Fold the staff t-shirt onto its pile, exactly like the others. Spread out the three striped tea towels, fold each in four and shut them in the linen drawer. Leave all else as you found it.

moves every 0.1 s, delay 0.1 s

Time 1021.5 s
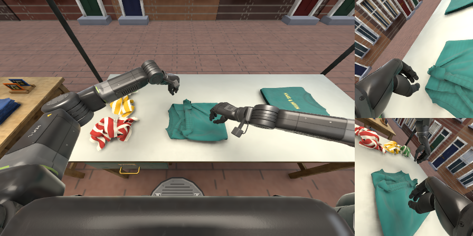C554 R543621334483597518435475572001t515536624i521552626m504553626r487552622l472556609e629555268 L498617379505600507441509420005t516466624i521446626m504446626r487448622l472443609e418574311 E500554

R496512500502489502500t500505500 L539510501499509501500t500496500l500503500
R494510501502490502500t500502499i500499499 L539510501500508501500t500495500
R492510500501491502500t501508498i500495498m500498499 L540511500500507500500t500495500
R490510501501490502500t502517493i499490496m501496497 L538513500500507500500t500495500
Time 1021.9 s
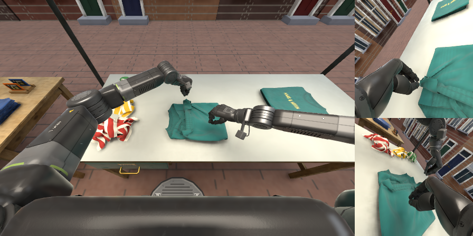C554 R541626334478596518426472561000t515540625i521551626m504550626r487551622l472553609e628554271 L512620379505600505431507428000t515461624i521449626m504449626r487449621l472447609e429575313 E500554

R488510501502490502500t502521491i499488495m501495497 L537514500500508500500t501493498i500505498m500502499
R488511501502490501500t501510496i499492497m500498499 L531514501500507500500t502486494i499509496m500504497
R488512500501490501500t501500500i499497499m499500500 L526515500500507501500t501493497i499506498m500502499e536497499
R490512500501491502500i499497499 L518516500500507501500t501498499i499503499e529495499
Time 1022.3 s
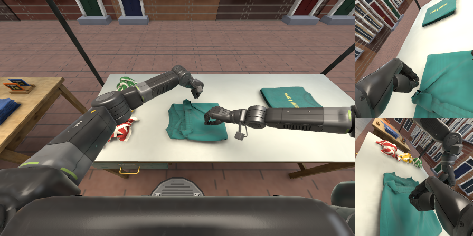C554 R536631335473595516418468548000t515544623i522551626m504549625r487551622l472553609e620547284 L529628380505600503423506436000t515457624i521449626m504451624r487449621l472447609e449576313 E500554

R491513499501492502500t500501499i500497499 L511516500500507500500e522496498
R493516498501495501500m501500500e491510512 L504518499t501498499i500503499e515501498
R493517499e497519505 L500518499e510504497
R494520498e497524503 L498521498
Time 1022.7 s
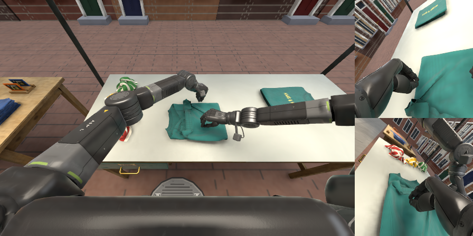C554 R533638335469594514415466540000t515541623i522551626m504549625r487551622l472553609e616550289 L534636380505600503418505443000t515459624i521449626m504451625r487449621l472447609e456576312 E500554

R495520499e497520503 L497521499
R496518499e497519502 L496518499
R497513499e498514501 L496514499
R498506499e499505501 L497505499
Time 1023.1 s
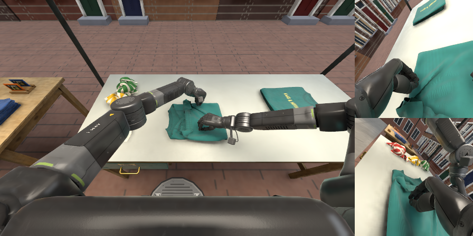C554 R531646335469594514415466540000t515541623i522551626m504549625r487551622l472553609e615557290 L533644380505600503418505442000t515459624i521449626m504451625r487449621l472447609e458580311 E500554

R499501499e499502501 L498501498t501496499
Rt501503500i499497499e500501500
hold
hold
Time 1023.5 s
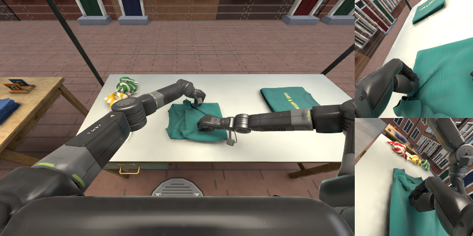C554 R531647335469594515415466540000t515541623i522551626m504549625r487551622l472553609e615557290 L532645380505600503418505442000t515459624i521449626m504451625r487449621l472447609e458580311 E500554

hold
hold
R498498499 L498499498
Rt500502499
Ri500497499 L498499499
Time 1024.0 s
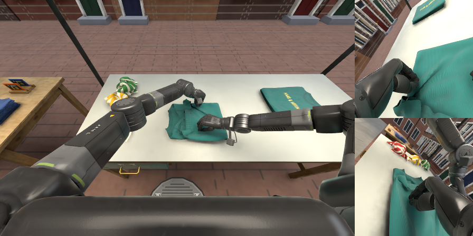C554 R531647335469594515415466540000t515542624i521551626m504550625r487551622l472553609e615557290 L532645380505600503418505442000t515459624i521449626m504451625r487449621l472447609e457580311 E500554

hold
hold
Lt501497499
R498499499 L497498498
R494499499t501503499i499497499 L493498498
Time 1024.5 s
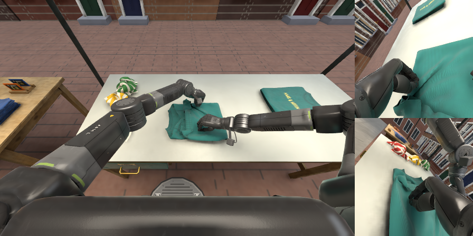C554 R531647335469594514415466540000t515541624i522551626m504550625r487551622l472553609e615558290 L532645380505600503418505442000t515459624i521449626m504451625r487449621l472447609e457580311 E500554

R490499499 L488498499
R487499499 L485499499
R486498499 L484499499
R486499499t500502499i500497499 L484498499
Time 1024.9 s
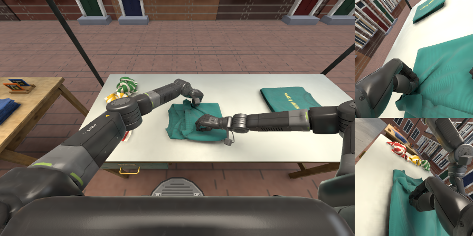C554 R528647335469594514415466540000t515542624i521551626m504550625r487551622l472553609e615560290 L528645380505600503418505442000t515459624i521449626m504451625r487449621l472447609e453581311 E500554

R486499499 L484497499
R485499499 L484498499t501492497i499508497m500503499r500504500l500504500
R484499499t501508498i499491497m500497499r500496500l500496500 L484498499t503481492i499514494m501506497
R484499499t502519492i498486494m500494497 L485498499t504471486i498519491m501509496
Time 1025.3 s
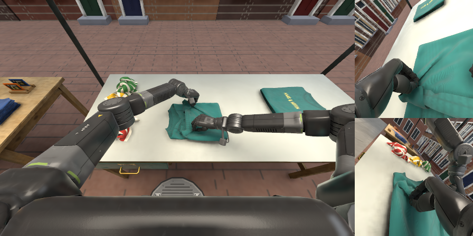C554 R523647335469594514415466540000t515541623i521551626m504550625r487551622l472553609e614565290 L522645380505600503418505442000t515459624i521449626m504451625r487450622l472448609e446581312 E500554

R485498499t504529486i498480491m500491496 L485497499
R485497499i498481491 L485497499
R485496499 L486497499
R485496499 L486497499
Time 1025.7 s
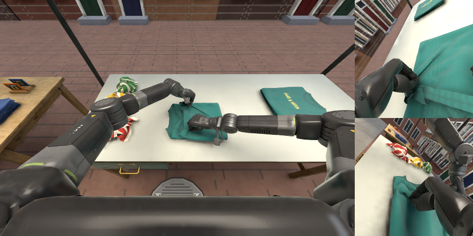C554 R516647335469594514415466540000t513544623i520549625m503547624r487547622l472549609e613571290 L516644380505600503418505442000t514454622i521450625m504452625r487453621l472451609e440581312 E500554

R484496499 L486497499
R484496499i497482491 L486497499
R484496499 L486497498
R484496499 L485497498e488496500
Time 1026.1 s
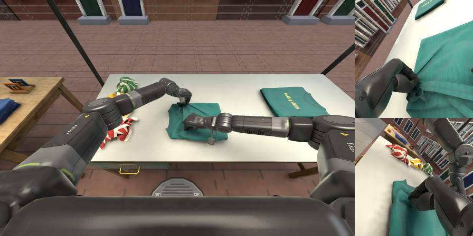C554 R510645335469594514415466540000t513546623i522549625m502547624r487547622l472549609e610578290 L510644380505600503418505442000t514454622i521450625m504452625r487453621l472451609e433581311 E500554

R484497499 L485498499
R485498500 L485498500
R484499499t504514494i499491496m502498498r500504500l500504500 L485500499
R484499499t503508497i500495498m502500500 L485500499
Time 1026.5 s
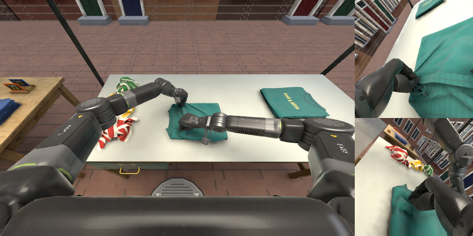C554 R504645335469594514415466540000t513546623i521549625m502547625r487547622l472549609e607581291 L505644380505600503418505442000t514454622i521450625m504452625r487453621l472451609e429581311 E500554

R484500499t502503499i500497499m501501500l500503500 L485500499
R485500499t500498499i499499499m500501500 L484500499
R485500499t500499499i499498499 L484501499
R485500499 L484501499
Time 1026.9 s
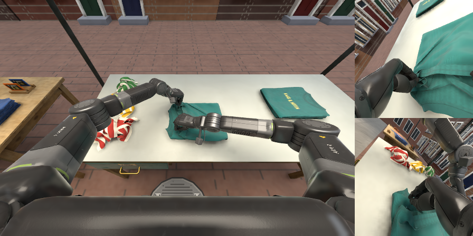C554 R497645335469594514415466540000t514543623i522551626m504550625r487551622l473553609e602586292 L498644380505600503418505442000t514454622i521450625m504452625r487453621l472451609e424582309 E500554

R486501499 L486501499t504482491i498513494m501504497r500496500l500496500
R489501499t500501500 L488501499t503489495i499508497m500501498
R493499499 L493500499t502496497i501504498m500500499
L497499499t501503500i502502500m499499501
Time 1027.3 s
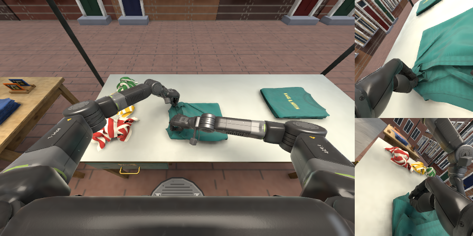C554 R492646335469594514415466540000t514542623i522551626m504550625r487551622l473553609e599589293 L493645380505600503418506442000t514455622i521449626m504451625r487450621l472448609e421582308 E500554

hold
Rm500499500 Li500501500
hold
hold
Li499501499m501500499
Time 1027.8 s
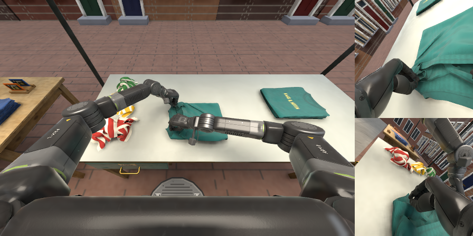C554 R492646335469594514415466540000t514542623i522551626m504549625r487551622l473553609e598589293 L492645380505600503418505442000t514458623i523449626m503450626r487449621l472447609e420582308 E500554

R500500499
Lt501499500
Li500501500m500501500
Li500502500
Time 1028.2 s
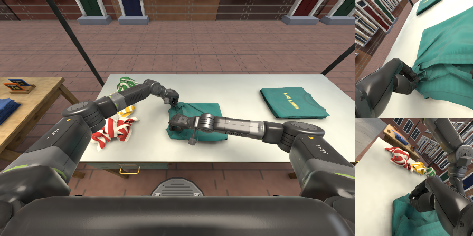C554 R492646335469594514415466540000t514542623i522551626m504549625r487551622l473553609e598589293 L492645380505600503418505442000t514458623i522449625m504450625r487449621l472447609e420582308 E500554

hold
R500499499
R500497499 L499498499
R502489499t500495501i500504501m500506501r500506500l499506501 L496492499t501505501i500493502m500495501r500494501l499494501
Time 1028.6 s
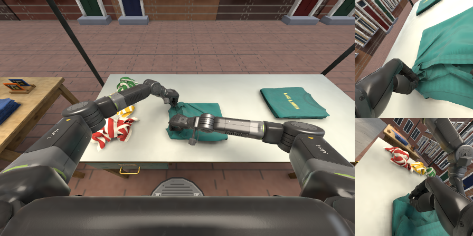C554 R492646335469594514415466540000t514542623i522551626m504549625r487551622l473553609e599589293 L492645380505600503418505442000t514458623i522449626m504450626r487449621l472447609e420582308 E500554

R505479499t500484501i502515501m500513501r500514501l499515501 L491485499t500515502i500486502m499485501r500486501l499488501
R510473499500499499500t500477501i501519501m499522501r500518500l500517500 L487481499t500522501i501480501m500477500r500482500l500480500
R514472499i499519500m500516500r500518500 L484481498t500518500i499482499r500482500l500486500
R518476500499499497500i498511499m501512499r500511499l501508499 L482482498501501499500t501510500i499488497m501489499r500489499l501492499
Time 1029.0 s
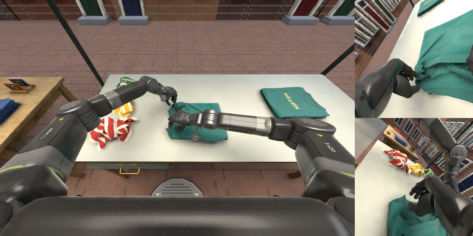C554 R496636335470594514414467539032t514522624i523570627m503569626r487569622l472570610e603582294 L488639380505600503418505442032t514478624i522432628m503429626r487431622l472429610e415579307 E500554

R520482500498498495500t501497500l500507499 L482484498501502498500t501503500l501494499e482493495
R524485500497498494500e513463504 L482486498501503497500r500498500e483494495
R528487500497498494500l500503500 L482487497502502497500
R531488500497498494500 L483488496502502497500
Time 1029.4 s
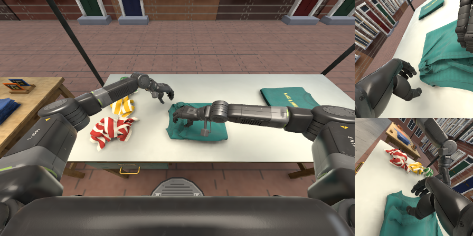C554 R506630335477597511411474538040t515519624i521575626m504574625r487575622l472577609e609568295 L480632379508600505417510445040t515481624i521426626m504425625r487425622l473423609e407577305 E500554

R534489500497498494500 L483490495501502498500
R538491501497498494500 L483491495501502498500
R541493501498497494500 L483492495501502498500
R545494501498497494500 L483494495502502497500
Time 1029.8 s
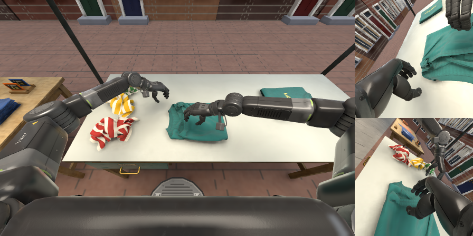C554 R522627336485599507408483536040t515519624i521575626m504574625r487575622l473577609e616559289 L473629378511599507416513448040t515481624i521426626m504425625r487425622l473423609e401577301 E500554

R546495501497498494500 L484495495502502497500
R540497500497498495500 L487497495501502498500
R530498500 L490498496
R516499500499499498500 L494499497500501499500
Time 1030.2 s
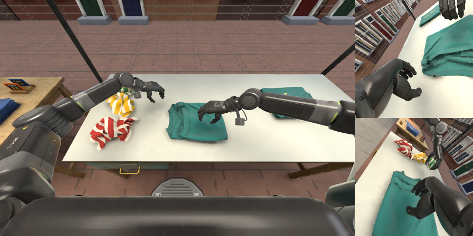C554 R537625336490599503406490534040t515519624i521575626m504574625r487575622l473577609e622557282 L468628377515599508415517450040t515481624i521426626m504425625r487425622l473423609e397577299 E500554

R505499500
hold
hold
hold
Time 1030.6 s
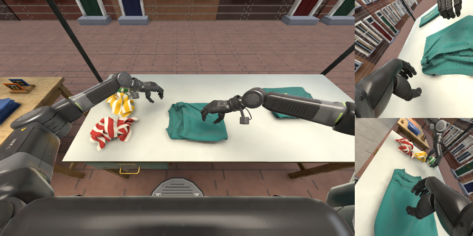C554 R540625337492600503406491533040t515519624i521575626m504574625r487575622l473577609e623557280 L467628376515598508415517451040t515481624i521426626m504425625r487425622l473423609e396578298 E500554

hold
hold
R500499499
L500499499
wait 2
R504498495500503500500t500494500i500505499m500506500r500506500l500506500 L508499491499502503500t500505500i500495500m500495500r500495500l500495500
R508497491500506499500t500493500i500507499m500508500r500508500 L518499483498504505500t500511500i500489500m500489500r500489500l500489500
R512496487500509499500i500506500l500506500e510491484 L528500475497507508500t500516500i500485500m500485500r500486500l500488500
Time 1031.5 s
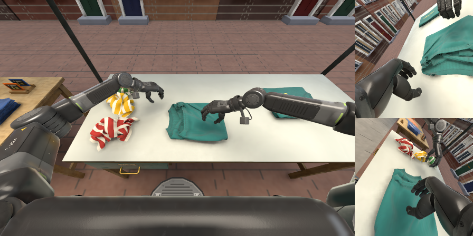C554 R541625336492600502407492535043t515518624i521576625m504575625r487576622l473578609e624557279 L468628375514599507414516451042t515482624i521424626m504424625r487424622l473422609e396577298 E500554

R515496485500511499500 L532501471496508510500t500515500i500485500m500485500r500485500l500490498
R515495485500511499500 L535502470495509510500t500510500m500491500
R514495484499511498500 L536503471495509510500l500495498e521492516
R512495484499512498500 L536505472496509510500l500496499e525492517
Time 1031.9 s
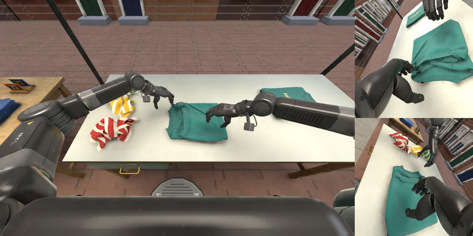C554 R547624330494600504414493550055t515512624i521582625m504582625r487582622l473584609e629554269 L483629363500600500407500462079t515500624i521406626m504406625r487406622l472408608e404574304 E500554

R512495484499513498500 L538506472497509510500
R511493484498513498500 L542508471497508509500
R511493484498514498500 L544511471497508509500
R508494485498514498500 L537514476498508508500
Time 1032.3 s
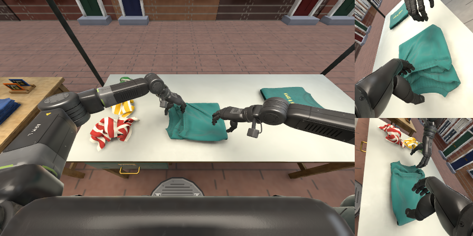C554 R553622323497600502424497565055t515512624i521582625m504582625r487582622l473584609e632553260 L499633351486599496405485474080t515501624i521406626m504406625r487405622l472404607e417573311 E500554

R506495486498515498500 L528517480498507508500
R502497488498515498500 L514521487499504505500
R499498490499515499500 L504523492
R497499492500513500500 L499521497
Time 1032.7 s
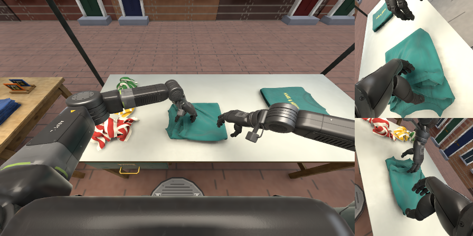C554 R555621318500600500440500580055t515512624i521582625m504582625r487582622l473584609e633554257 L508641344476597495405475482080t515501624i521406626m504406625r487405622l472404607e426577312 E500554

R498499495500510500500 L499517498e504506499
R499499497 L500509499
hold
hold
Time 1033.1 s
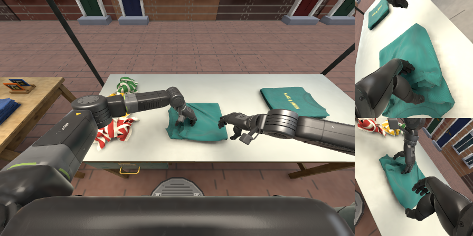C554 R555620317500600500450500586055t515512624i521582625m504582625r487582622l473584609e633554257 L509647344476597495405476482080t515501624i521406626m504406625r487405622l472404607e428578312 E500554

hold
hold
L498500499500501500500
hold
L499499499500500500500
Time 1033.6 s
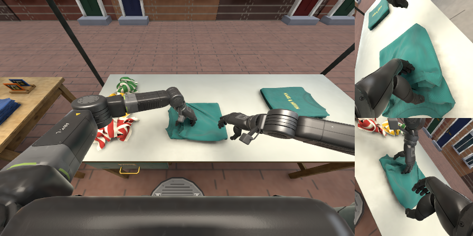C554 R555620317500600500450500586055t515512624i521582625m504582625r487582622l473584609e633554257 L509647344476597496404476483080t515501624i521406626m504406625r487405622l472404607e428578312 E500554

hold
hold
hold
L494499500
L488499500
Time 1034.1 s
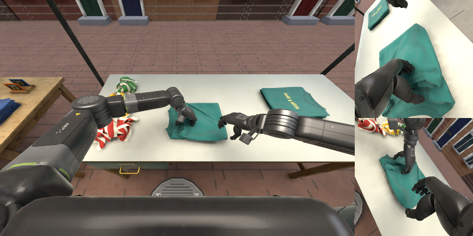C554 R555620317500600500450500586055t515512624i521582625m504582625r487582622l473584609e633554257 L508647344476597496405476483080t515501624i521406626m504406625r487405622l472404607e427578312 E500554

L482499499
L479499499
L478499499
L478499499
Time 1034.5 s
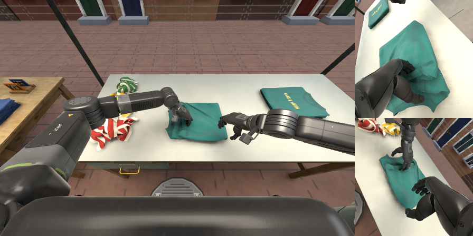C554 R555620317500600500450500586055t515512624i521582625m504582625r487582622l473584609e633554257 L500647344476597496405476483080t515501624i521406626m504406625r487405622l472404607e420578310 E500554

L477498499
L477497500
L477497500
L478496500
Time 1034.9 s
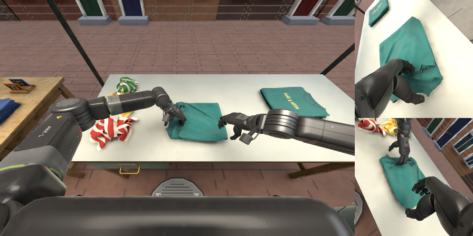C554 R555620317500600500450500586055t515512624i521582625m504582625r487582622l473584609e633554257 L492646344476597496404476483080t515501624i521406626m504406625r487405622l472404607e414578308 E500554

L480494499
L483492500
L486488501e489490498
L487484503
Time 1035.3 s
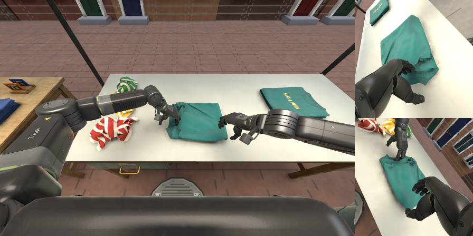C554 R555620317500600500450500586055t515512624i521582625m504582625r487582622l473584609e634554256 L484643344476597496404476483080t515501624i521406626m504406625r487405622l472404607e406575306 E500554

L490480504
L491478505
L494480504
L496484503
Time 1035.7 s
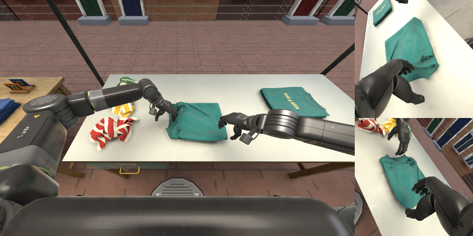C554 R555620317500600500450500586055t515512624i521582625m504582625r487582622l473584609e634554256 L481635346476597496404476483080t515501624i521406626m504406625r487405622l472404607e404571305 E500554

L498490502
hold
hold
hold
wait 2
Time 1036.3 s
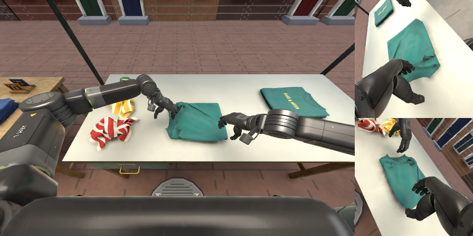C554 R555620317500600500450500586055t515512624i521582625m504582625r487582622l473584609e634554256 L480633346476597496405476483080t515501624i521406626m504406625r487405622l472404607e404570306 E500554

L498500500
hold
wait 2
R492499499500502499500t500495500i500505500m500505500r500505500l500505500 L500497505500496499500t500495500i500504500m500505500r500504500l500504502
R486499500501504499500t500492500i500508500m500507500r500507500l500506499 L501494511501491499500
